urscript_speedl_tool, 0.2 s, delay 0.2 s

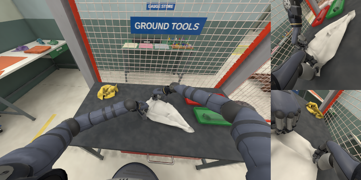R 172 614 497, -1 100 1, -81 -1 58, 0, tips 15 44 121, 20 58 125, 4 55 124, -13 52 122, -28 54 109. L 63 612 364, 3 100 3, -75 4 -66, 0, tips 17 -47 120, 20 -60 126, 3 -57 126, -12 -52 121, -28 -54 109. Base. Head 5 45. Camera 1478, 0 71 71, 100 0 0

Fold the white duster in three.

speedl(in_tool([0.007, 0.001, -0.025, 0.00, 0.00, 0.00]), a=5) # right
rq_move(255) # right
set_thumb([0.000, 0.000, 0.000]) # right
set_index([0.000, 0.000, 0.000]) # right
set_middle([0.000, 0.000, 0.000]) # right
set_ring([0.000, -0.005, 0.000]) # right
set_little([0.000, 0.000, 0.000]) # right
speedl(in_tool([0.001, -0.002, -0.024, 0.00, 0.00, 0.00]), a=5) # left
rq_move(255) # left
set_thumb([0.000, 0.000, 0.000]) # left
set_index([0.000, 0.000, 0.000]) # left
set_middle([0.000, 0.000, 0.000]) # left
set_ring([0.000, 0.005, 0.000]) # left
set_little([-0.001, 0.005, 0.000]) # left
set_base([0.000, 0.000, 0.00])
set_head([0.00, 0.00])
